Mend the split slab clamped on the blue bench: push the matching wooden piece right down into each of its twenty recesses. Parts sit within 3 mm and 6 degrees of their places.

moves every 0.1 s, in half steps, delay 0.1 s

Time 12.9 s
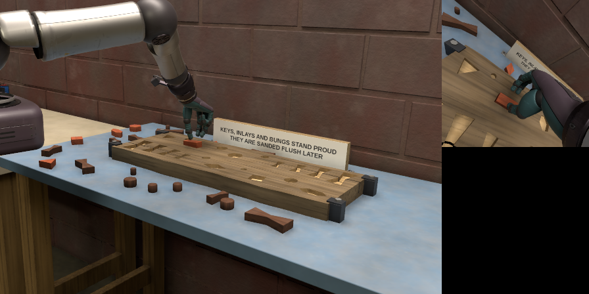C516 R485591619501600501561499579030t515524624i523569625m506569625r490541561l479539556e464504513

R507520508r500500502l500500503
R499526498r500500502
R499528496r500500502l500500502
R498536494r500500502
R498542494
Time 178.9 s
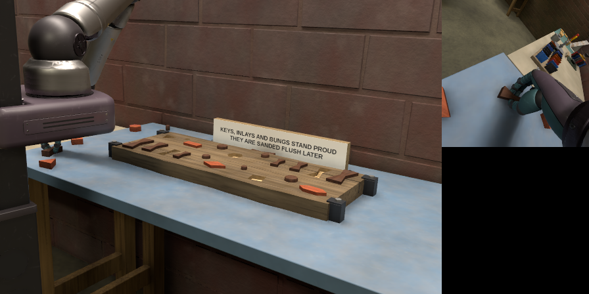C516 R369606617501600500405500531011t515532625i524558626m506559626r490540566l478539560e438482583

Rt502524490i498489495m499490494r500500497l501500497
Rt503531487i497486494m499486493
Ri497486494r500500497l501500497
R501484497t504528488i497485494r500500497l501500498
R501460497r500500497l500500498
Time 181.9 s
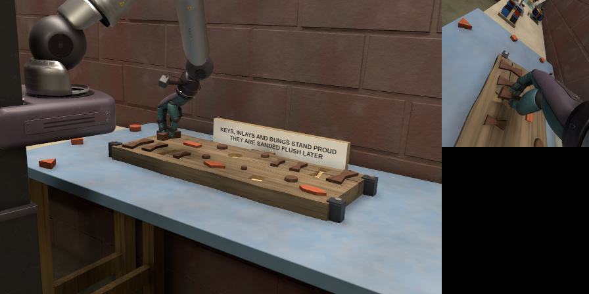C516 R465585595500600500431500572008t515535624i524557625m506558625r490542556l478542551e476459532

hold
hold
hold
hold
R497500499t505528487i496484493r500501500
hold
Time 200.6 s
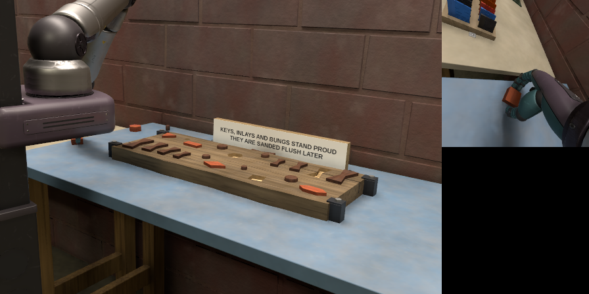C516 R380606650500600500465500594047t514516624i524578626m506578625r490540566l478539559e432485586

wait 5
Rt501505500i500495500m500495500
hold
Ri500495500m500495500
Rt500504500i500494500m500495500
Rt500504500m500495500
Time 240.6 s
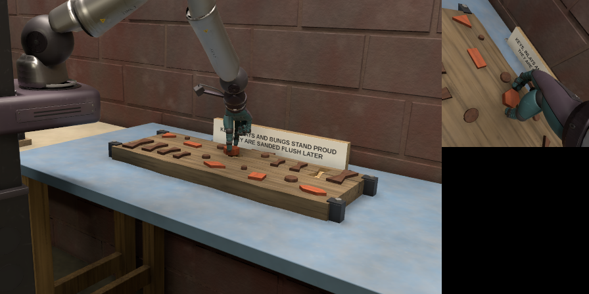C516 R512594597499600498519502598053t515513625i524581625m507581625r490540566l479539560e478476522

hold
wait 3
Rt500505500i500495500m500495500
hold
Rt500505500i500495500m500495500
Rt500505500i500495500m500495500
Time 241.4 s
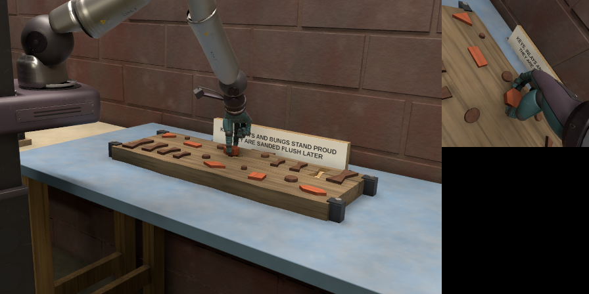C516 R512595597499600498519502598045t515517625i524577625m506577625r490540566l479539560e478476522

Rt500504500i500495500m500495500
Rt500501500i500495500m500495500
Rt501507499i500497500m500497499l500500499
Rt502520495i499493498m499493497r500500497l500500497
Rt503531491i499488497m499488496
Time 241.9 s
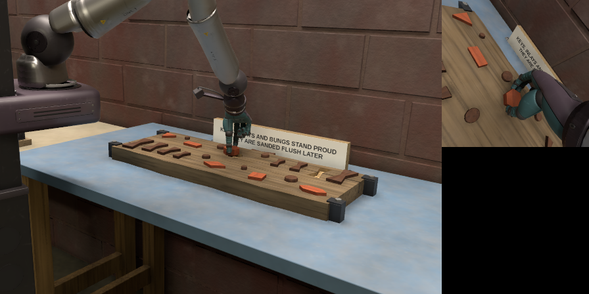C516 R512595597499600498519502598039t515518625i524573626m507573626r490540566l479539559e478476522

Rt503532490i498485496m499486495r500500497l501500497
R500486500i498483496m500484495r500500497l501501498
R499464498l501501498
R501450496500504500500r500500497l500500498
R502448489502514499500t502531490l500500498
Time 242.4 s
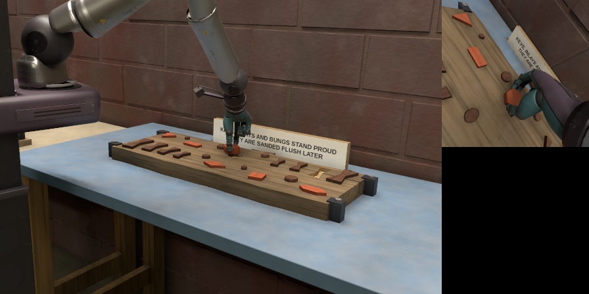C516 R512592597499600498519502598036t515521624i523573625m507573625r490540561l479540555e476473522

R507460485502526499500r500501497l500500498
R511472482502534499500
R511486482501536497500r500501498l500501498
R509494482501532497500
R506496485501524497500
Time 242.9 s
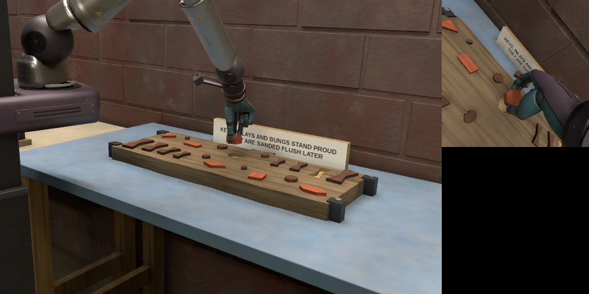C516 R514585594499600500538501593036t515521624i523573625m507573625r490541557l478541552e472467521

R503498490r500501499l500501499
hold
hold
Rr500502499
hold
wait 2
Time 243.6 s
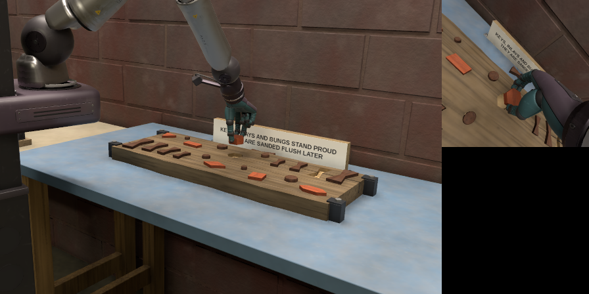C516 R515585593500600500545500589036t515521624i523573625m507573625r490544556l478542551e471466520

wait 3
R498524501500502500500
R498548501501502502500
R498560501
R498554501
R497546499
R497542499
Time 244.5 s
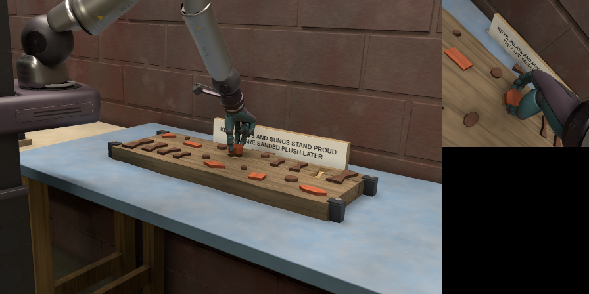C516 R515594593499600500546500589036t515521624i523573625m507573625r490544556l478542551e477474520

R497530499
hold
R499522498498502501500
hold
hold
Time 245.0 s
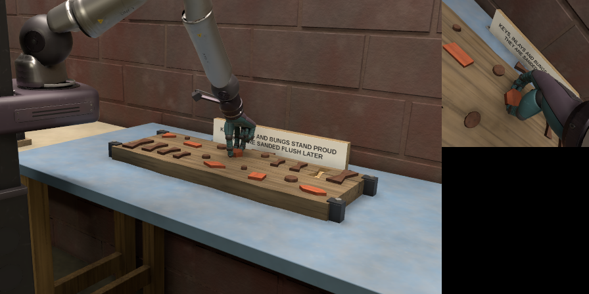C516 R515596593500600500546500589036t515520624i523572625m507572625r490544556l478542551e478476520

hold
R497510499t501517497i499492499m499493498
R498500501t501500500i500500501m500499500
R498496501t500498500i500502500m500502500
R497494499t500497500i500505500m500504500
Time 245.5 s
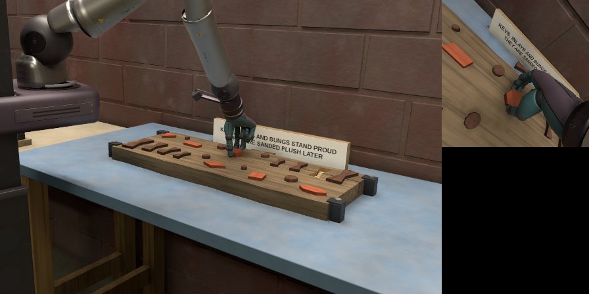C516 R515596593499600500546500589040t515517624i523572625m507572625r490544556l478542551e477475521

R497480499t500496500i500507500m500506500r500499502l500499501
R498464501r500496504l501498505
R506462513t500499500i500502500r500499505l500499503
R514472529r500499503l501499505
R525488542r499501504l501499504
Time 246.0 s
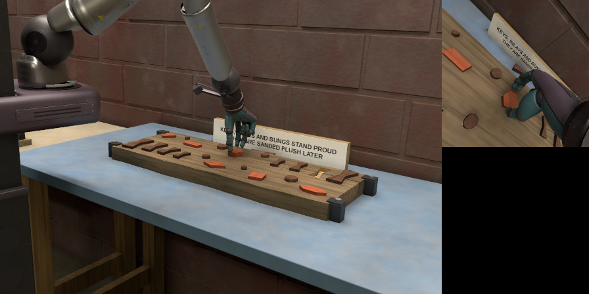C516 R516591595499600500546500589049t515514624i524578625m507578625r490541560l478540555e475471523

R526500546
R517510530t500501500r500500503l500499502
R504518511501500497500r500500502
R497526497l500500501
R496528495r500499501
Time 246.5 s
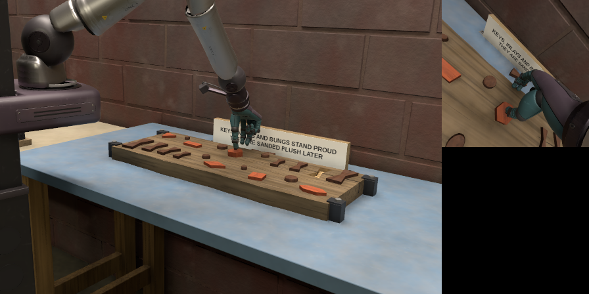C516 R519593601500600500546500589048t515515624i523578625m507578625r490541565l478539559e477473528

R494536496r500499501
R495542498
R495538498t500500501r500500501
R494534496t501500501
hold
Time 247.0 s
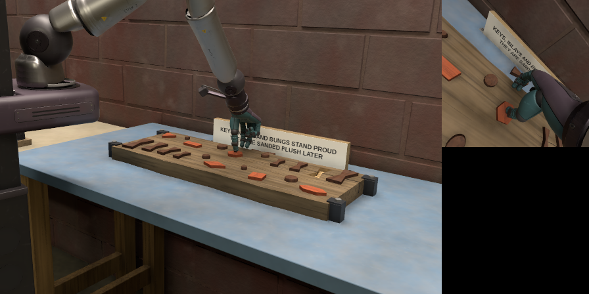C516 R519595600500600499547501588048t514515624i523578625m507578625r490540566l478539559e478474530

hold
R497502497
R497476499
R498460501t501500502
R498450501t501500501
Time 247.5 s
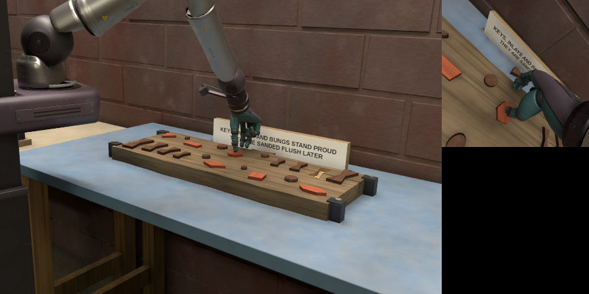C516 R519593601499600499546501589048t515515625i523578625m507578625r490540566l478539559e476472530

R497462499
Rt500500499
hold
hold
hold
R497498499
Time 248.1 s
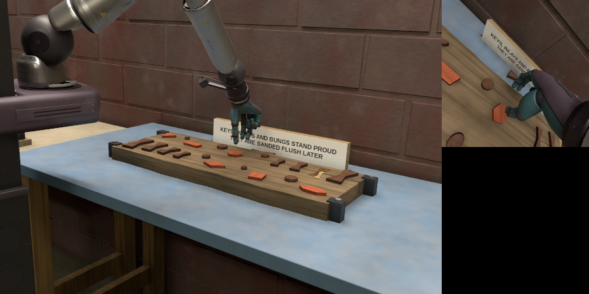C516 R519588601500600500546500589048t515515624i523578625m507578625r490540566l478539559e475469528

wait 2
Rt500499500i500502500m500499500
Rt499493501i498508501m499490497
Rt499484501i495518501m498472479
Rt500477499i494520499m499468460
Rt501480498i494518497m501479461
Rm501493473
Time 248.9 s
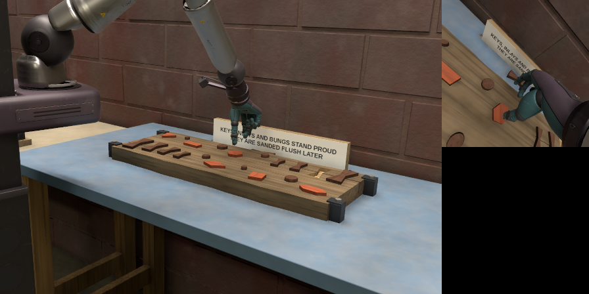C516 R519588601500600500546500589061t515496625i518598626m505546594r490540566l478539559e474469528

Rt500495499m501498490
Rm501500494
Rm500500497
R501500502t500512502i500488502
R504500507t500514502
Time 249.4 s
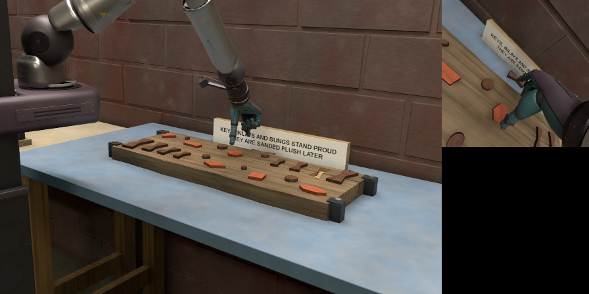C516 R519588601500600500546500589071t515488623i515605624m506543574r490540566l478539559e475469528

R508500512t500514501i500487501
R512500517502502499500i499489500
R515500520503502497500i499489500
R519500523505502496500t500500498i500490500
R520502527505502496500t500501498i500490500
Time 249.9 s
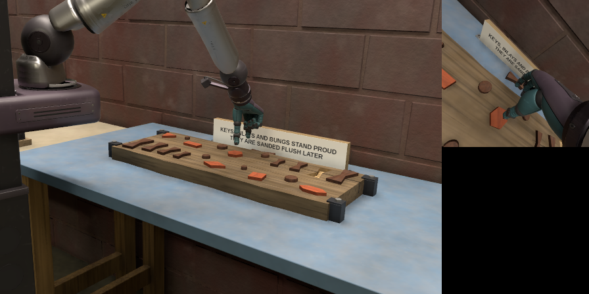C516 R522588604501600501547499588043t515505626i515584626m506543574r490540566l478539559e476471531

R523502530505502496500t500508499i500489499
R524502532505502496500t500511500i500488500
R526502533505504496500t500511500i500494500
R526502533506504498500t500511500i500495500
R526504533506504498500t500510500i500496500
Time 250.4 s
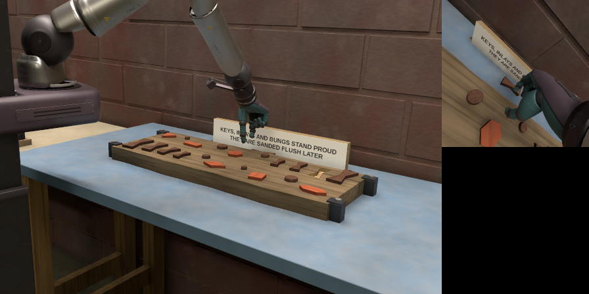C516 R527589610503600505548495587025t515516624i515570626m506543574r490540566l478539559e478475534

R526506533507504496500t500510500
R526508531507504496500t500505499i501490498r500500499
R526510531509504495500t500503500i500499500r500499500
R523516530509504495500t501507498i501493498m500500499r500500499
R520522529t501517495i502486495m500500497r500500497l501500497
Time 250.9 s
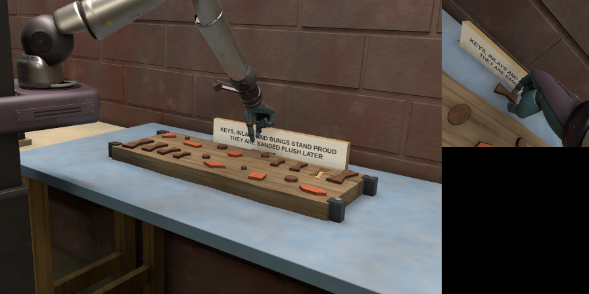C516 R533591617505599509551489586012t515526624i516563625m506543574r490540566l478539559e481482536

R519528525t499500500i499503500m500500501r500500501l501500500
R516532522r500500501l500500501
R512536517t499491503i498511503r500500502
R510536511
R506536506
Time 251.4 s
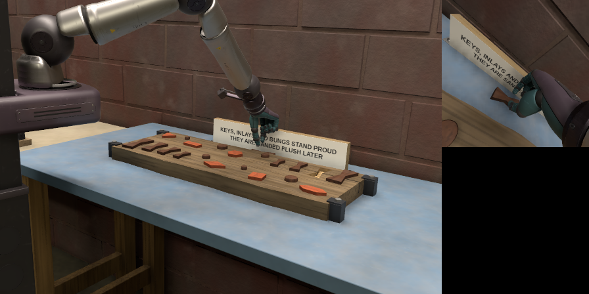C516 R537597622507599511551487585011t515528624i515565625m506543575r490540566l478539560e484490539

R504534505
R501530502
R498526501
R497522499
R499516498
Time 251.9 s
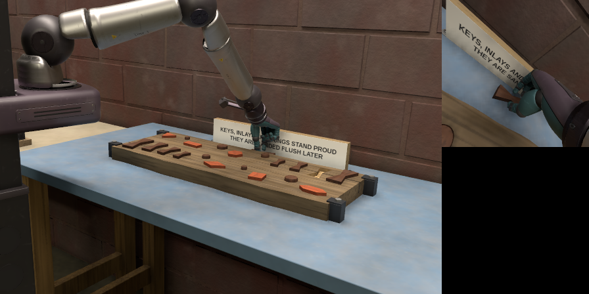C516 R537604623507599511551487585012t515527624i515565625m506543575r490540566l478539560e486496540

hold
R498502501
hold
hold
hold
hold
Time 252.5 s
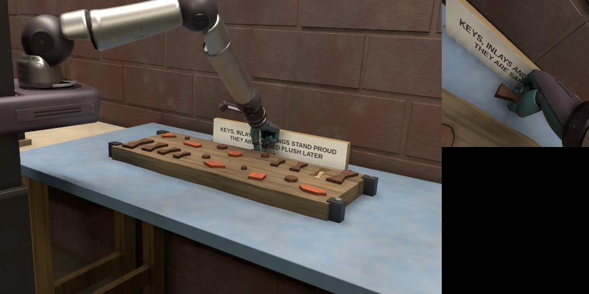C516 R537606623507599511551487585012t515527624i515565625m506543575r490540566l478539560e486497540

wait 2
Rt500506500i500496500
hold
Rt500506500i500495500
Rt500505500i500495500
Rt500501500i500498500
Rt501511496i502489496m500500498r500500499l501500499
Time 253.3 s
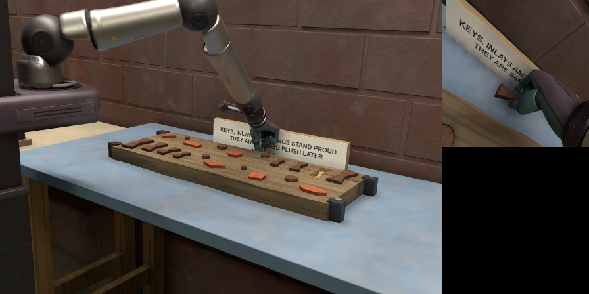C516 R537605623507599511551487585003t515533625i515561626m506543575r490540566l478539560e486497540

Rt503522491i504479491m500500497r500500497l501500497
Rt504530486i506472486m500500497
R499482498m500500497r500500497l501500497
R499454496m500500497r500500497l501500497
R504422486m500500497r500500497
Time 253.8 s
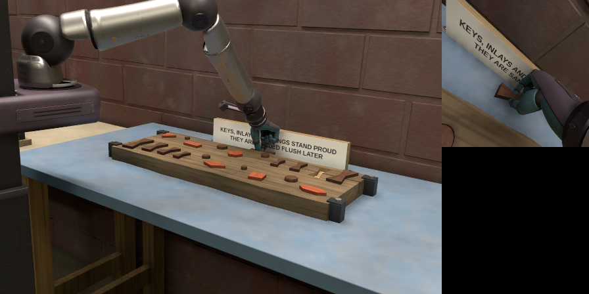C516 R538603623507599511551487585000t515536624i516559625m506544570r490540562l479539556e485495540

R514398468m500500497r500500497l500500498e474416486
R521402455500508500500m500500497r500501497l500500498e471416482
R523424450500522500500e472428493
R519456456500534500500t503525489i505475488m500500497r500501498l500501498e474442509
R518476460500544500500t502517494i503483493m500500497r500501498
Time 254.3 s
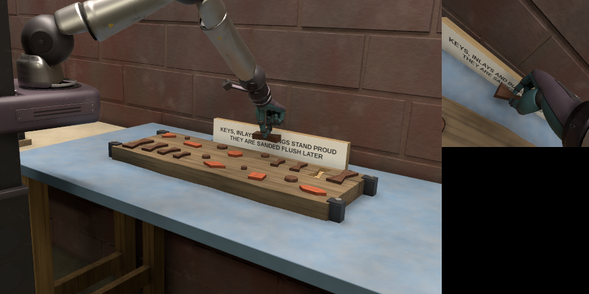C516 R541587616508599511559487580000t515536624i516558625m506544566r490541558l479540553e480480537

R518486460500548500500t501513496i502487495m500500497
R522490452500550500500t501512496m500501498r499501499l500501499
R526492445499552498500i502488496m500501498r499501499
R529494437499552498500l500501499e476474542
R530496433499552498500e478480546
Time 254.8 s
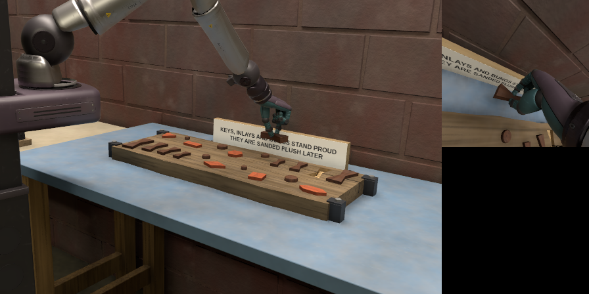C516 R546585606511599508583486554001t515536624i516559625m506545563r490542556l478541551e475472545

R533498430500550500500r500501499
R531500430500550500500t502514495i503486494
R533500430498550501500r500501500
R533498430497552499500t502517494i503483493
R533498430497552499500t503520492i503480492
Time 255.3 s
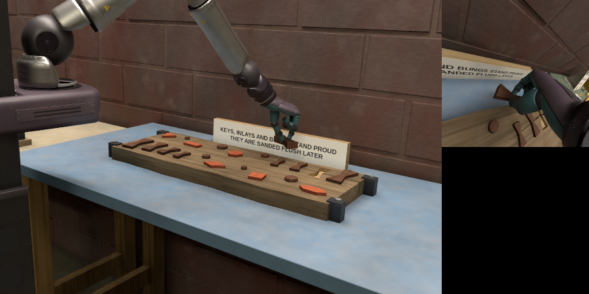C516 R553585591513599503597487521001t515536624i517559625m506545562r490543556l478542551e470469557

R532496434499548498500t503523490i503477490e462520606
R531494441499544498500t504526489i503475488e476522574
R529494444499542498500t505528488i502472486
R526498440500544500500
R528500433500548500500t505528487
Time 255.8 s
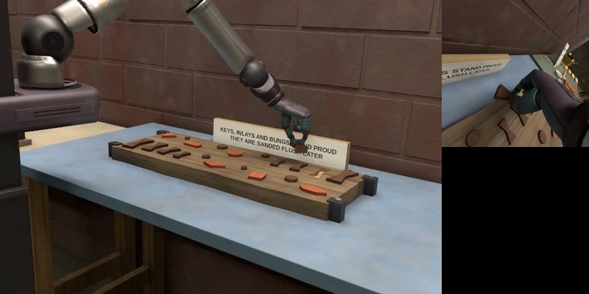C516 R560585579514599498598486489000t515537624i516558625m506545562r490543556l478542551e467472569

R529500431500550500500t505525488i505475488
R531500430500550500500t503517493i503483493
R532500432500550500500t503511496i502488496r500501499
R532500432500550500500t502512496
R530498439500544500500
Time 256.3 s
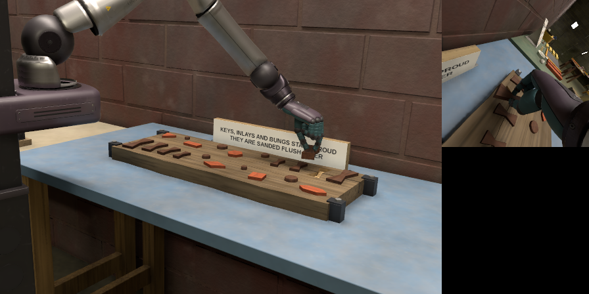C516 R567585564512599494589486456001t516536624i516559625m506545562r490544555l478542550e473476561

R524498447500538500500
R516498467500524500500
R506498481
hold
hold
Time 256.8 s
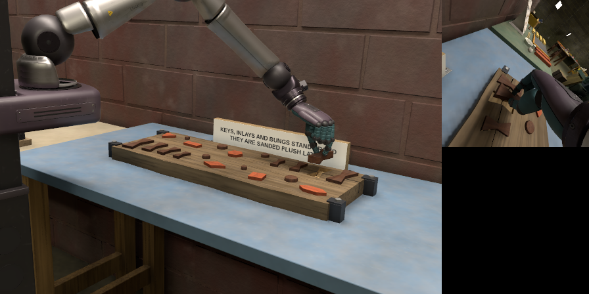C516 R570585557511599492580486441001t516536624i516559625m506545562r490544555l478542550e476480558

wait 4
R499518498e505518513
R501536496e509530514
R501548496
R499546496
R499536496
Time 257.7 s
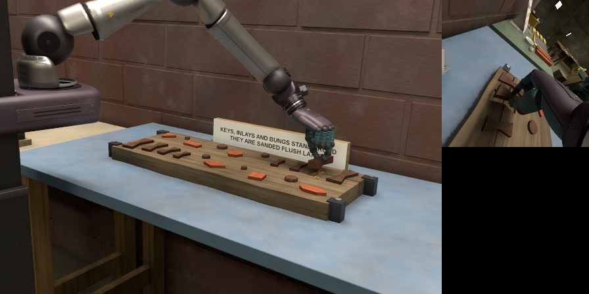C516 R571590557511599491580486441001t516536624i516559625m506545562r490544555l478542550e477484560

R497530497
R497530499
R497532499
R500528500t502516495i503484494
R498522501t502519493i503482492
